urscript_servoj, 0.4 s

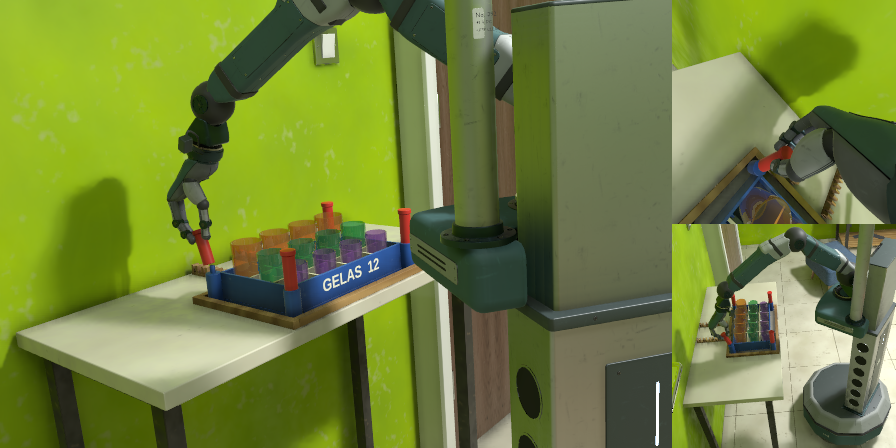R joints -50 42 81 36 7, 444 493 126, -24 -17 -96, 69 67 -29, 14, tips 13 34 124, 22 61 125, 4 65 126. Torso joints 612. Base. Camera -848 504 411, 96 -19 -22, -22 -97 -8
servoj([-0.8774, 0.7385, 1.4147, 0.6328, 0.1261])
rq_move(217)
set_thumb([0.013, 0.034, 0.124])
set_index([0.022, 0.061, 0.125])
set_middle([0.004, 0.065, 0.126])
set_torso([0.612])
set_base([0.000, 0.000, 0.0000])

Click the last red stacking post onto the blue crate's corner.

servoj([-0.8778, 0.7329, 1.4372, 0.6152, 0.1249])
rq_move(254)
set_thumb([0.013, 0.039, 0.123])
set_index([0.021, 0.058, 0.124])
set_middle([0.004, 0.061, 0.125])
